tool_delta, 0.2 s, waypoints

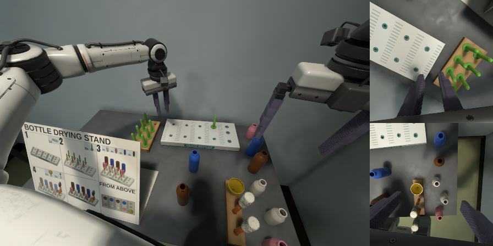R 251 248 196, 0 100 0, 94 0 -35, 128. L -103 386 485, -3 100 7, -86 1 -52, 29. Base. Head 20 44. Camera 560, 0 70 72, 100 0 0

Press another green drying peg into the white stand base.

R499501500500500500500 L458558537498508491500 E500500
